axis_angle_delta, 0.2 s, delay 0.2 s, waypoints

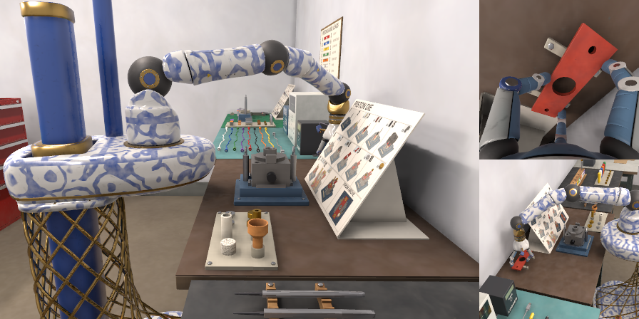R 676 139 26, 0 2 -100, 97 -25 -1, 101, tips 0 -23 144, 62 43 145, -63 44 145. Base. Camera 79 -943 337, 22 95 -24, 97 -23 -1

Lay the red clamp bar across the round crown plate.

position: 0.1 -0.1 1.0; rotation: -0.05 0.98 -0.19 0.7; gripper: 8.6; thumb: 0.0 2.3 -1.2; index: -1.0 -1.6 0.3; middle: 0.8 -1.5 0.3
base: 0.0 0.0 0.0
